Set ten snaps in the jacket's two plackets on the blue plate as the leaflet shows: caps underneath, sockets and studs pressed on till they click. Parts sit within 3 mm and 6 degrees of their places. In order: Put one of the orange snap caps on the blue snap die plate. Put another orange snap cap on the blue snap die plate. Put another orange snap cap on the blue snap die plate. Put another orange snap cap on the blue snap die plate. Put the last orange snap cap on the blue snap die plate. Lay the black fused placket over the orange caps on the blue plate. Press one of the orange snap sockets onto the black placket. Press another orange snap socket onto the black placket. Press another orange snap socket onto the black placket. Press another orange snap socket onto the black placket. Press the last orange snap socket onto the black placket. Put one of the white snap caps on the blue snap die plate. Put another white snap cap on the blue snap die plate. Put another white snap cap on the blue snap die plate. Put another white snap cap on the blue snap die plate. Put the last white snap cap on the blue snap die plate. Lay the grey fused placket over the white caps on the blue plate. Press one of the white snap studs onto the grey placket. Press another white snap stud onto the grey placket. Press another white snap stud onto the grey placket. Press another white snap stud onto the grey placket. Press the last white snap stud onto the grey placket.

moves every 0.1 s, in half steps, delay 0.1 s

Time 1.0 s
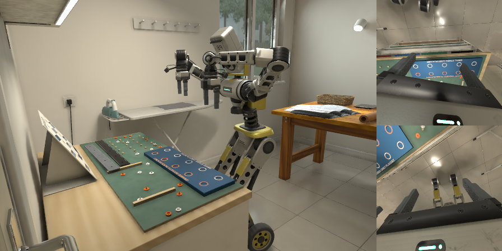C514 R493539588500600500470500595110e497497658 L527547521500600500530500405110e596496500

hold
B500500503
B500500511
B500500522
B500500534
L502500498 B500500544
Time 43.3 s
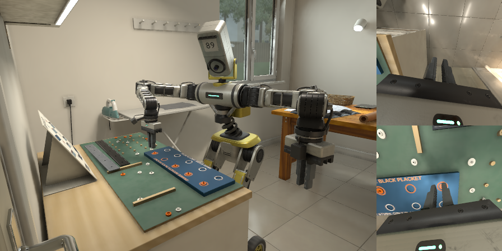C514 R452594519496600496433500574014e435528591 L576581391500600500541500409014e610533454

R451494416491506511500e517496439
R449500413491506511500
R449500413491506511500
R451502416491506511500
R451502416489508511500
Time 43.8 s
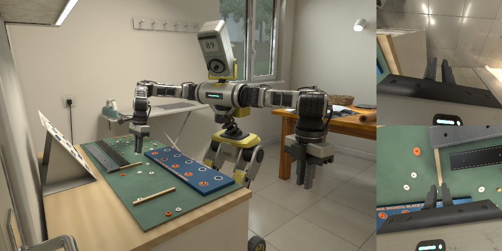C514 R439593497486598489437500578014e440528575 L576581391500600500541500409014e610533454

R449500413489508513500
R453506420491506513500
R458518426491506511500
R469528445491506511500
R481532468493504509500
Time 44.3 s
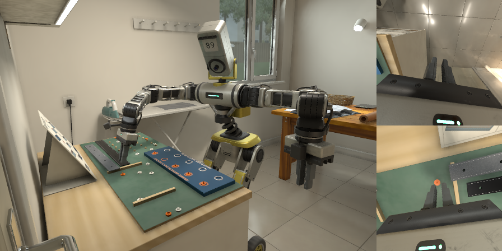C514 R427595476476595483443500582014e450533557 L576581391500600500541500409014e610533454

R491524487496502506500
R496512496
R500504500500500502500
hold
R500500500
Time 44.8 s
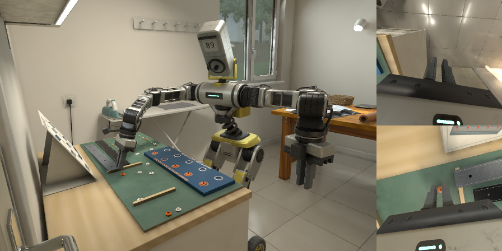C514 R426599473472594481444500583014e453537554 L576581391500600500541500409014e610533454

hold
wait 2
R506518503
R510534505
R506536504
R502524502
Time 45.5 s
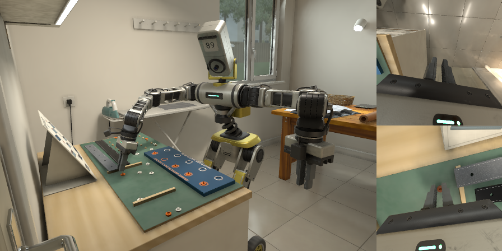C514 R427603473472594481444500583014e453539554 L576581391500600500541500409014e610533454

R500514502
R500504500
hold
R500500500500500500486
R500500500
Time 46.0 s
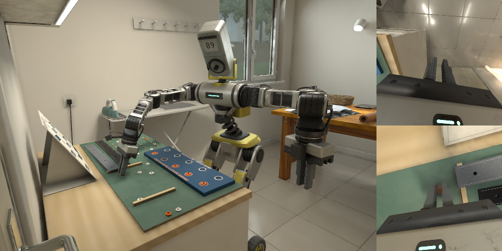C514 R427606474472594481444500583014e453540554 L576581391500600500541500409014e610533454

hold
hold
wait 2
R500476500500504500500
R504452502500508500500
R523438518500514500500
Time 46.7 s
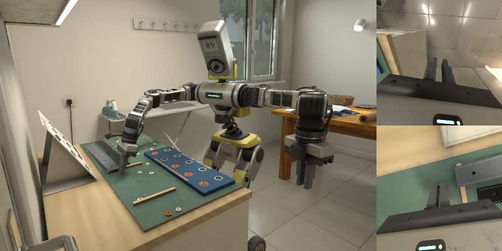C514 R427603474471594481446500584004e453539554 L576581391500600500541500409014e610533454

R547442536500520500500
R566462550500524500500
R575484557500524500500
R579498561500524498500
R581502563502524498500e492474517
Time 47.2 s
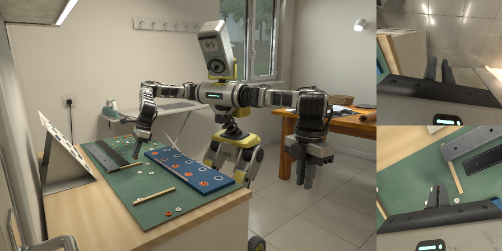C514 R442593485468594486462501593004e448528562 L576581391500600500541500409014e610533454

R581502563502524498500
R581504561502524500500
R573514556500526500500
R562524547500524498500
R542532530502520498500
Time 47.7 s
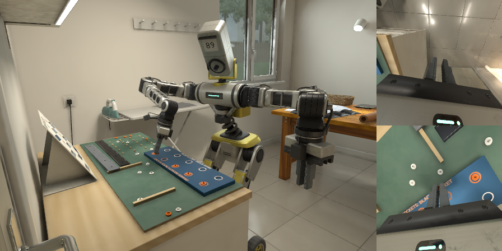C514 R462595501466594494484501599004e446523565 L576581391500600500541500409014e610533454

R521530516502514500500
R508518505500508500500
hold
R500502500
hold
hold
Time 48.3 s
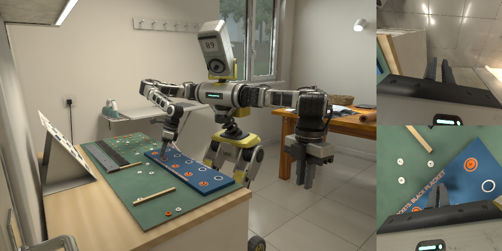C514 R466600504466594497493500600004e447526563 L576581391500600500541500409014e610533454

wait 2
R508506501
R514512501
R512514501
R504512500
R500510500
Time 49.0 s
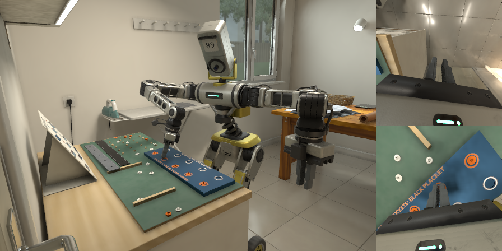C514 R468602504466594497493500600004e448527562 L576581391500600500541500409014e610533454

R500508500
hold
hold
hold
R500500500500500500510
hold
